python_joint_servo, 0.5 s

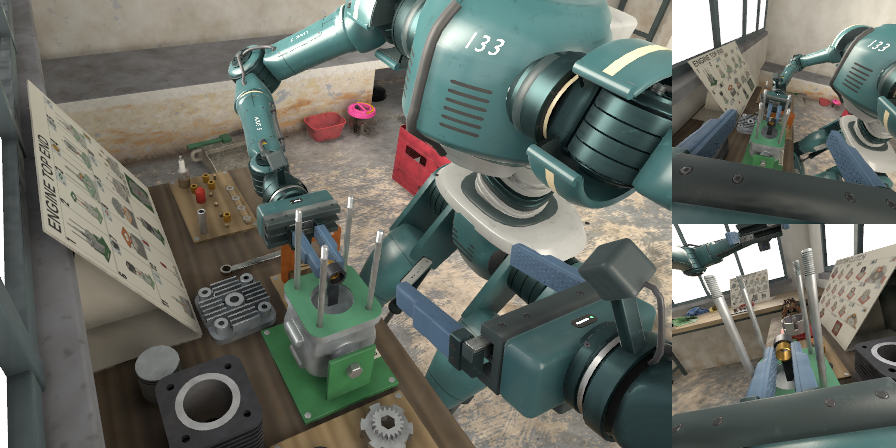R joints 50 40 -86 116 -27 13 -101, 325 83 899, 1 100 -6, 100 -1 0, 18. L joints 105 101 -101 111 -17 82 -82, 311 305 1073, 0 -96 -26, -100 0 0, 110. Torso joints 339. Base. Camera 563 511 1366, -39 -67 -63, -89 45 6
right.servo_j([0.866, 0.690, -1.495, 2.028, -0.475, 0.219, -1.769])
right.gripper.move(0.018)
left.servo_j([1.841, 1.760, -1.756, 1.929, -0.303, 1.428, -1.439])
left.gripper.move(0.110)
torso.move(0.339)
base.move(0.000, 0.000, 0.000)

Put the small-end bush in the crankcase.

right.servo_j([0.875, 0.689, -1.504, 2.030, -0.475, 0.216, -1.761])
right.gripper.move(0.033)
left.servo_j([1.841, 1.760, -1.756, 1.929, -0.304, 1.428, -1.438])
